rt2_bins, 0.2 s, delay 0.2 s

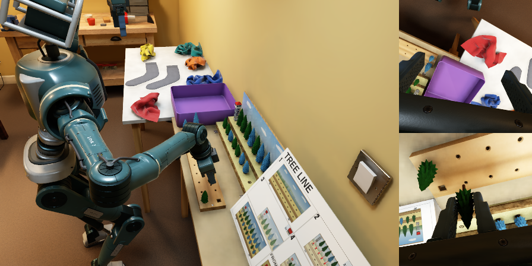R 419 -412 72, 30 -7 -95, 26 97 1, 23. L 269 103 446, 0 0 -100, 0 100 0, 110. Base. Camera 86 -974 758, 35 71 -61, 90 -42 3

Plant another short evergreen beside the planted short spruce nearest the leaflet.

0 166 120 130 128 129 126 207 128 128 128 128 128 128 0 128 128 128
